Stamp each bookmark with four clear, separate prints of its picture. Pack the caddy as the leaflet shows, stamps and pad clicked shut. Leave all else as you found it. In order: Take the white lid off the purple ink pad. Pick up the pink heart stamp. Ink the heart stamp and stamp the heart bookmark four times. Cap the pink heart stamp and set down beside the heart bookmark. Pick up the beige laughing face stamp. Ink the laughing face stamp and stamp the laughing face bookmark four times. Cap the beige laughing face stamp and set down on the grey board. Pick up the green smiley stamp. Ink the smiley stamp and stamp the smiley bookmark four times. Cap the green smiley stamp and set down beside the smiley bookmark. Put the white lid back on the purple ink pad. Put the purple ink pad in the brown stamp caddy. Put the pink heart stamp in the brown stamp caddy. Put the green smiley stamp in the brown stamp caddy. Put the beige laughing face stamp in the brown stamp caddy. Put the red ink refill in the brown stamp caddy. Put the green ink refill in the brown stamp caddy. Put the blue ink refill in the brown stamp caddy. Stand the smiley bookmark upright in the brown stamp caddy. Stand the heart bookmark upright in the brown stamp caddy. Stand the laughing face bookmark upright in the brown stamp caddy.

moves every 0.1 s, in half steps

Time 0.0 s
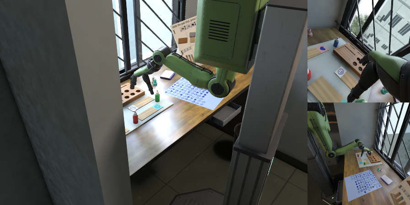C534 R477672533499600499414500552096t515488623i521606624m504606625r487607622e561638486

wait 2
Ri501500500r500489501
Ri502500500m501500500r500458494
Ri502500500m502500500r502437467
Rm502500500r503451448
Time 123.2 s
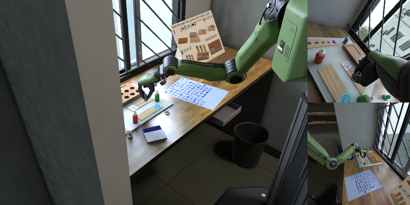C534 R483678526493599512406490532004t515535624i524556626m506553625r490543555e582641517

R521500395500470500500
R522502392498470501500
R519502396498472501500
R518504405497474499500
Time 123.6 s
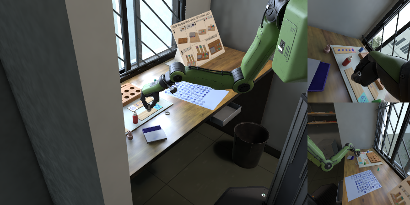C534 R486678508491599511402489514004t515535624i524556626m506553625r490543555e587646505

R513508419499478498500
R512514433499482496500
R509520436498484494500
R510528438497486493500
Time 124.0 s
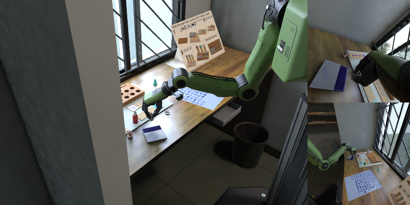C534 R489681491491599508400492497004t515535624i524556626m506553625r490543555e589648495

R506534455496490495500
R503534475
R503528490
R501518497
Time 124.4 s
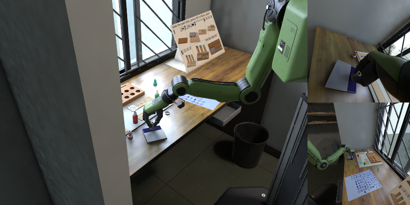C534 R490687485493600506400494493004t515535624i524556626m506553625r490543555e590648490

R499510498500500500500
hold
hold
hold
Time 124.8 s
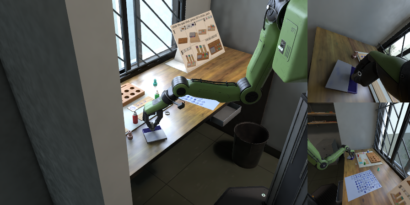C534 R490687484492600506401493493004t515535624i524555626m506553625r490543555e590648490

R503500501
R503490501
R500470504
R497450510502502499500
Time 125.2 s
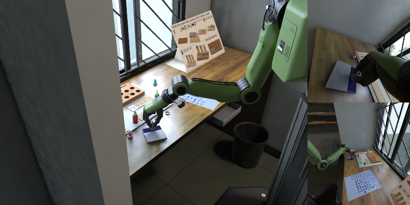C534 R490685485493600506400494493004t515535624i524556626m506553625r490543555e590648490

R497454525501506504500
R497472542502510506500
R498490559502514506500
R495496569502516506500
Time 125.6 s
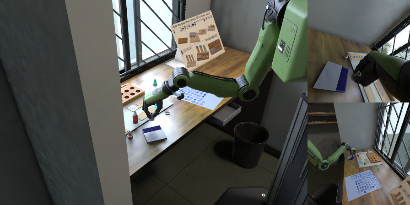C534 R490678492491599508400491499004t515535624i524556626m506553625r490543555e589648496

R494500571501518504500
R492500572501520502500
R489500586500526500500
R489500601499530498500
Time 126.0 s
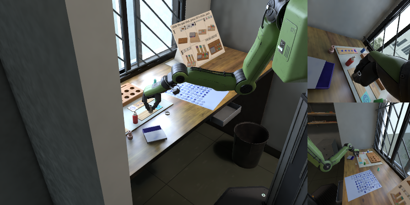C534 R488678508491599510402489514004t515535624i524556626m506553625r490543555e589646507

R486500611501534497500
R486500611501534497500
R487506608499534498500
R489514603497534499500
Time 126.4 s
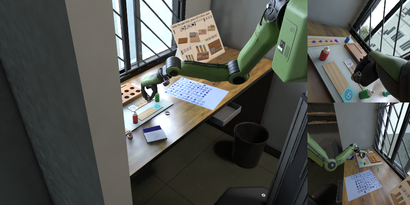C534 R485679530495599512408491537004t515535624i524556626m506553625r490543555e584641519

R492520587497532497500
R493522569495526498500
R495528543497514499500
R499530524
